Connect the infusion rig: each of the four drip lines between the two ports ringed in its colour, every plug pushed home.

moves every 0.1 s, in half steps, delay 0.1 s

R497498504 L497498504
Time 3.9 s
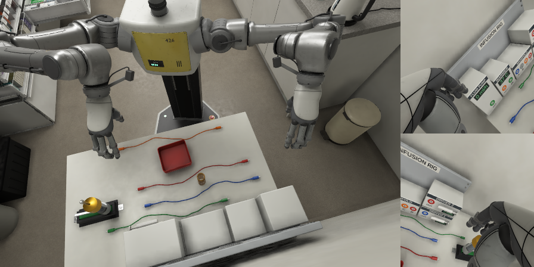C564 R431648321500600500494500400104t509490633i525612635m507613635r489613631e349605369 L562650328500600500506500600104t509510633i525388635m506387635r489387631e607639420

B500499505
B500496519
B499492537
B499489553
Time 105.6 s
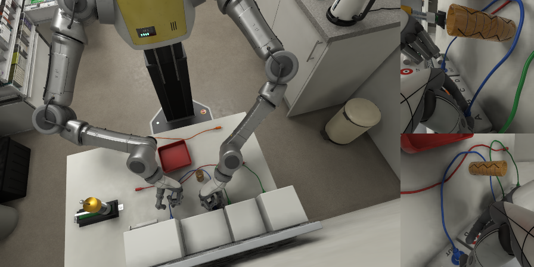C564 R462712277489563423588542522009t517533622i518569623m507547580r489544571e368657344 L506722277526572436596486524000t518461622i519438623m507452567r489453560e561641379

Li500500499
L501500498t500501500i500499500
L499496506
L496492516t500502500i500498500
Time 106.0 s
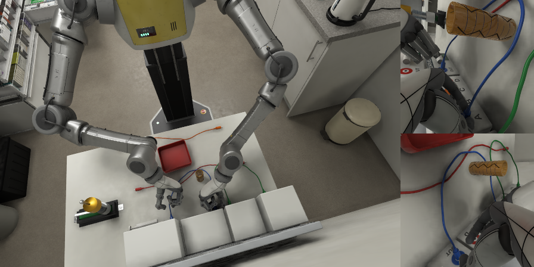C564 R462712277489563423588542522009t517533622i518569623m507547580r489544571e368657344 L506722277526572436596486524002t518463621i519437623m507452567r489453560e561641378

R496492507498504499500 L491480529500496500500t499503500i499496499
R491486513496508498500 L490468542498492499500
R479476523496516495500 L492456550496486498500i500498500m500501503r500501502
R467468533494526495500 L495450554496478500500t500501500i500498501m500501506r500502505e528500524
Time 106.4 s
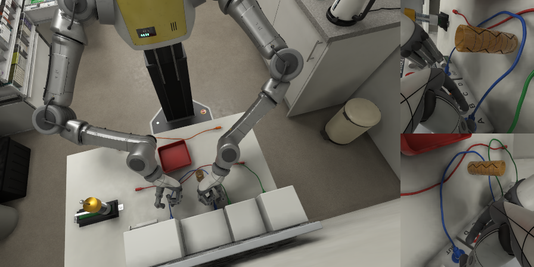C564 R460709279486562423590541516009t517533622i518569623m507547580r489544571e366659345 L505716284530571437595486529007t517466622i518433622m507452568r489453560e566641383

R456468542491532491500 L498450560494470499500t500501500m500500507r500501505
R449472550489536490500 L502456566494466499500m500500507r500501506
R442480555489538492500 L502466573492466498500m499500506r500501505
R440486559490538493500 L505472577492466498500m499501505r500502505
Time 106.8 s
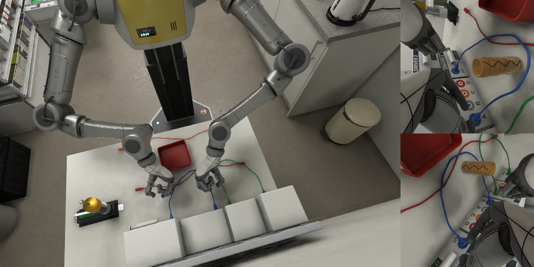C564 R451704287474559424593536495009t517533622i518569623m507547580r489544571e360664351 L505708295542569441587488547008t517467622i518432623m507453576r489455567e571642388

R440492559490538493500 L506480580492466498500t500501501m500500502e506530523
R442494560489540492500 L508486581495464497500m500500502
R441498562489540492500 L506492580495464497500r500500501
R439502561489540492500 L505496581493464496500m500500501
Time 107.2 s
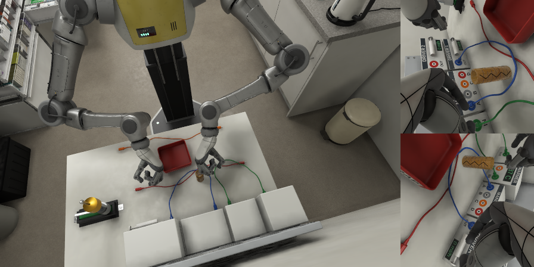C564 R437702300456556430590527465009t517533622i518569623m507547580r489544571e354675365 L508704314557566451571490569009t517468623i519431623m507453580r489457571e573650395

R439504561490538493500 L506500584493464496500
R441506562490538493500e490536554 L506502584493464496500
R441508562490540493500e493534553 L505506581493464496500
R444512561489540492500e496534556 L505510581493464496500e471550517
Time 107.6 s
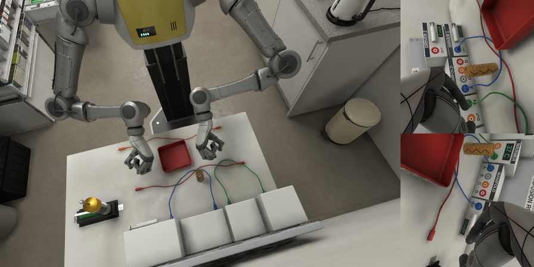C564 R425703311444555438580520444009t517533622i518569623m507547580r489544571e351681374 L510703329567563461555494583009t517468623i519431623m507453580r489456571e571658399

R444516561489540492500 L503514581495464497500
R444518561490538493500 L503516581495464497500
R445520562490538493500 L503522581495466497500
R447524563490540493500 L502526578493466496500e457570543
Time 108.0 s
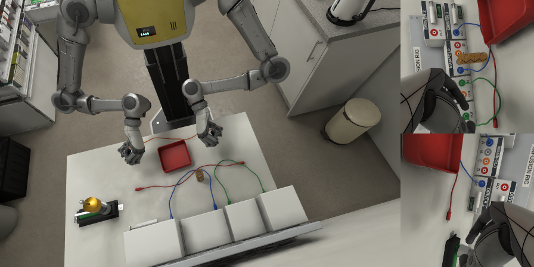C564 R413706324432555451563510423009t517533622i518569623m507547580r489544571e350688386 L511706346575562476532498595009t517468623i519431623m507453580r489456571e566669404

R450530562490540493500e508536576 L500532574493464496500e436606588
R453536559490540493500e518544600 L499540572495464497500e415624625
R459542557490538493500e530546615 L500546570496466495500e411608627
R463546553490536493500e540542618 L497548562494468495500e419576604
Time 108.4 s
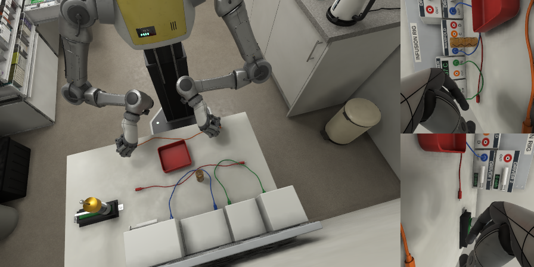C564 R403713337425557467540501409009t517533622i518569623m507547580r489544571e351695403 L512713361579561492508502600009t517468623i519431623m507453580r489456571e555688421

R474542541491528495500e539530595 L497544546496474495500e435550572
R486532527495520497500e530518563 L496534529496482498500e456528545
R494518512e517510532 L497518514498490499500e477514522
R499506506 L499508506e489506508
